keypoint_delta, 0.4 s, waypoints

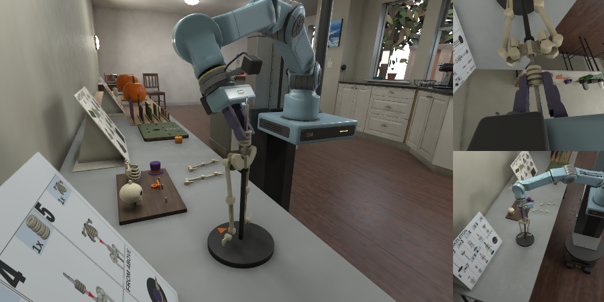R 29 114 460, 45 84 -31, 58 -1 82, 20. Camera 363, 1 31 95, 100 -2 0

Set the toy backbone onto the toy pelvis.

R500520500512500515490500484
